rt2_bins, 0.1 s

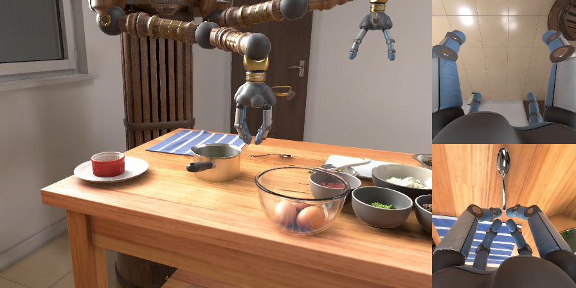R 793 95 62, 0 0 -100, 22 -98 0, 21, tips 0 -21 179, 20 0 178, 0 21 178, -21 0 179. L 524 811 303, 0 0 -100, 0 -100 0, 195, tips 0 110 179, 110 0 179, 0 -110 179, -110 0 179. Camera 1791 -438 365, -89 36 -28, 37 93 1

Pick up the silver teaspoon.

0 128 129 124 128 128 129 227 128 128 128 128 128 128 128 128 128 128 128 128 128 128 128 128 128 128 0 128 128 128 128 128 128 128 128 128 128 128 128
